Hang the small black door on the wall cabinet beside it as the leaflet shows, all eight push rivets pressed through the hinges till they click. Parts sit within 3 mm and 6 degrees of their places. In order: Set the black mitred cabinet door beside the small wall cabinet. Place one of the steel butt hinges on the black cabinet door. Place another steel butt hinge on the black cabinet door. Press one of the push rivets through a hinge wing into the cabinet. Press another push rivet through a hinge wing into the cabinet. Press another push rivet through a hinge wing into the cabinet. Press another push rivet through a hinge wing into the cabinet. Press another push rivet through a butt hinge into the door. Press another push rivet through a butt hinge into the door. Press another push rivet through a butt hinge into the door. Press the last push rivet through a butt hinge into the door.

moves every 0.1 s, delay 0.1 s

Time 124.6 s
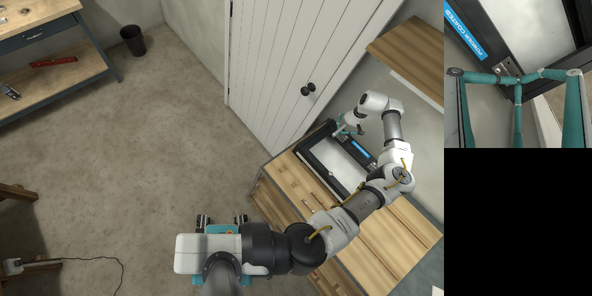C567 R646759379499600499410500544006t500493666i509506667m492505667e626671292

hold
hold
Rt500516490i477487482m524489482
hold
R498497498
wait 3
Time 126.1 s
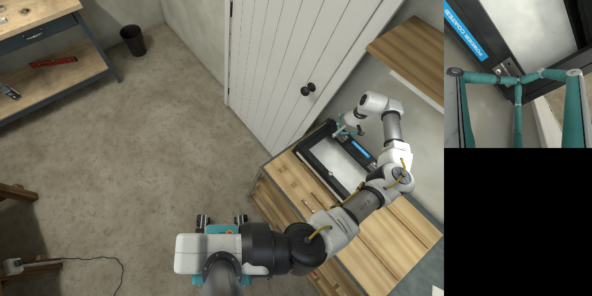C567 R646760379499600500410500544006t500493666i509506667m492505667e626672292

R499505499
R499506498
hold
R499502498
hold
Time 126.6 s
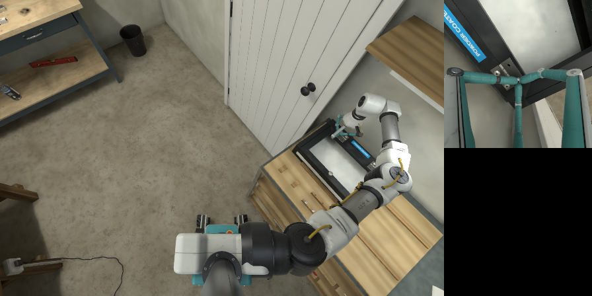C567 R646762379499600500410500544006t500493666i509506667m492506667e626673293

hold
hold
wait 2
R498500498
R499502498
R499504498
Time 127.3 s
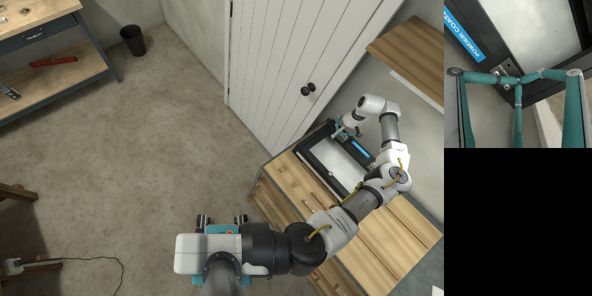C567 R646763379500600500410500544006t500493666i509506667m492506667e626673293

R499505498
R499506498
R499507498
R498508498
R498511498
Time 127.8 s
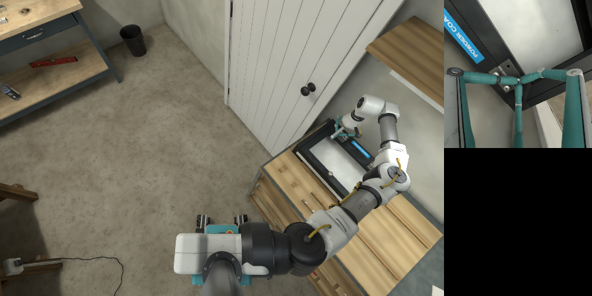C567 R647765379499600500410500544006t500493666i509506666m492506666e626674294

R498513498
R498514498t500517488i478486485m522486485
R498516498
R499517498
R500500500500500500500
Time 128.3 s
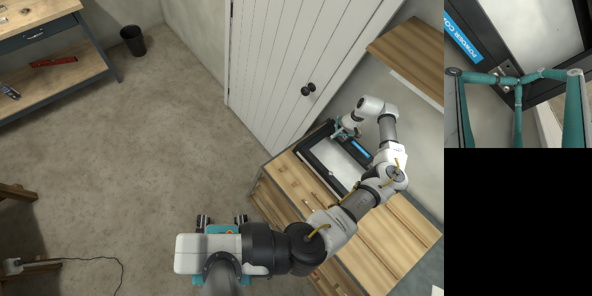C567 R648765381499600501410499545006t500492664i509506665m492506665e626675295

hold
hold
hold
hold
hold
